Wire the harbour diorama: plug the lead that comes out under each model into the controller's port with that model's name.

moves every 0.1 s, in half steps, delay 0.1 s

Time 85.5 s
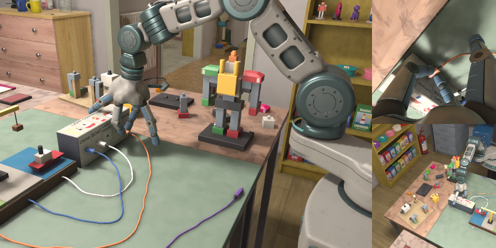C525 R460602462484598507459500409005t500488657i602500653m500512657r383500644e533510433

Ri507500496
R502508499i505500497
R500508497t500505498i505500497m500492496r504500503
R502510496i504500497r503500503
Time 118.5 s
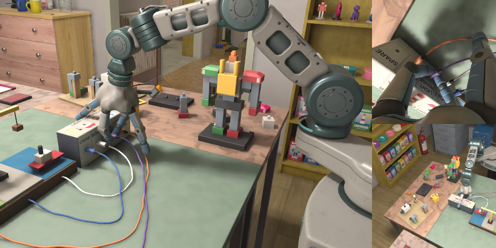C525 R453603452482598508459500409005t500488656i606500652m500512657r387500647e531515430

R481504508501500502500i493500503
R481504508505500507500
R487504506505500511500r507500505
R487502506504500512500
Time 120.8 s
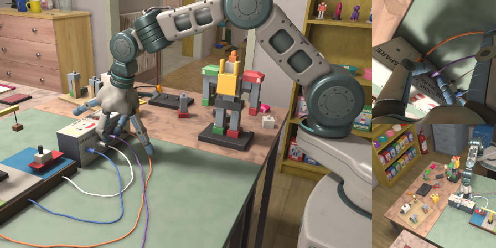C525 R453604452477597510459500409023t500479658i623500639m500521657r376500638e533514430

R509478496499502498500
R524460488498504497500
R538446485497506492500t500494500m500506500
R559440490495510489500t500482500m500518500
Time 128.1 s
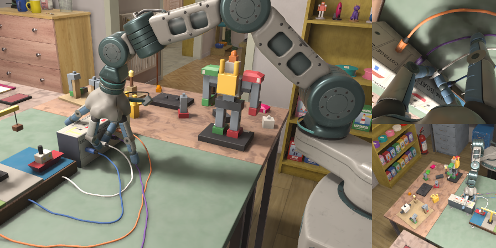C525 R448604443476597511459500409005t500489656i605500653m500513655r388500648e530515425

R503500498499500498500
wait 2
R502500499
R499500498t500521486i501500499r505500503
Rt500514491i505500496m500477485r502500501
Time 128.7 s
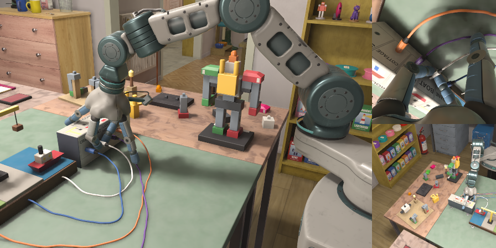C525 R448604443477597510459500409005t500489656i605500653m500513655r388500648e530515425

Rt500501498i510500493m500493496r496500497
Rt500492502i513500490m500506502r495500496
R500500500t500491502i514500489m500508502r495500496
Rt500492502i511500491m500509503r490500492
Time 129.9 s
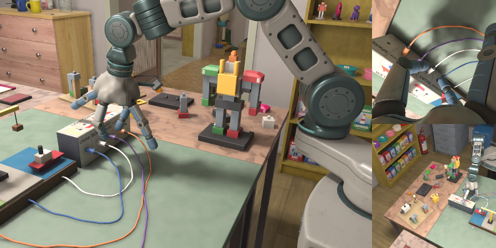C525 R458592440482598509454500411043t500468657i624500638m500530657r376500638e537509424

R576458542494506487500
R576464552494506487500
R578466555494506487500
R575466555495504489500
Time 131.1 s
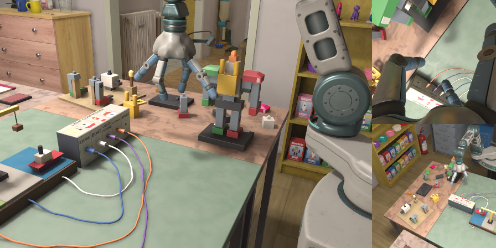C525 R494574463499600500447500415060t500461658i624500638m500540657r376500638e560499434

hold
hold
hold
hold
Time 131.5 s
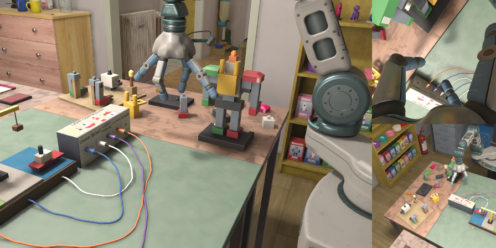C525 R494574463500600500447500415060t500461658i624500638m500540657r376500638e560500434

hold
hold
hold
hold
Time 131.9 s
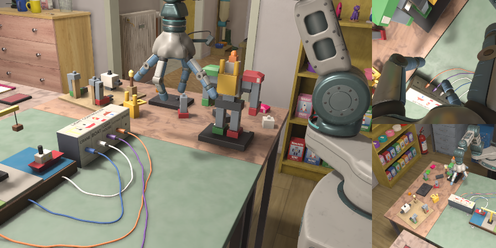C525 R494574463500600500447500415060t500461658i624500638m500540657r376500638e560500434

done
